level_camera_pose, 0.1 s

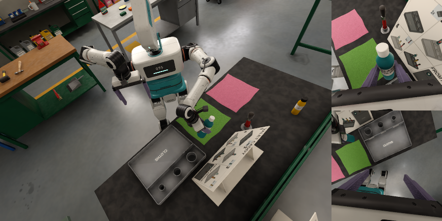R -293 633 562, 0 100 0, -99 0 -15, 128. L 56 863 471, 40 91 12, 30 0 -96, 49. Base. Camera 1044, -17 80 58, 98 21 0
R427658391500600500401500485128 L514716368540591512530500404049 B500500500

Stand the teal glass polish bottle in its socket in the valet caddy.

L511716364546588507516499401041
